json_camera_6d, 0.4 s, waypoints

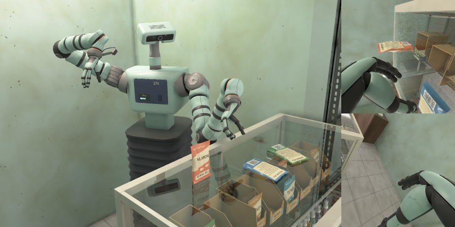R -340 -135 1365, 4 95 31, -35 30 -89, 81, tips 13 -10 103, 18 89 104, 3 90 105. L 240 75 1126, 44 86 -27, 75 -19 63, 52, tips 13 -6 105, 18 -70 105, 4 -70 105. Camera 530, -3 -95 -31
{"right": {"position": [-0.340, -0.135, 1.365], "rotation": [0.935, 0.076, -0.345, -0.351, 0.302, -0.886], "gripper": 0.081, "thumb": [0.013, -0.010, 0.103], "index": [0.018, 0.089, 0.104], "middle": [0.003, 0.090, 0.105]}, "left": {"position": [0.240, 0.075, 1.126], "rotation": [-0.493, 0.479, 0.726, 0.749, -0.190, 0.634], "gripper": 0.052, "thumb": [0.013, -0.006, 0.105], "index": [0.018, -0.070, 0.105], "middle": [0.004, -0.070, 0.105]}}

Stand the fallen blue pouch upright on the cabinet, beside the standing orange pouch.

{"right": {"position": [-0.340, -0.135, 1.365], "rotation": [0.935, 0.077, -0.345, -0.352, 0.301, -0.886], "gripper": 0.081, "thumb": [0.013, -0.010, 0.103], "index": [0.018, 0.089, 0.104], "middle": [0.003, 0.090, 0.105]}, "left": {"position": [0.268, 0.098, 1.108], "rotation": [-0.537, 0.397, 0.745, 0.744, -0.192, 0.639], "gripper": 0.050, "thumb": [0.013, -0.009, 0.105], "index": [0.018, -0.071, 0.105], "middle": [0.003, -0.071, 0.105]}}
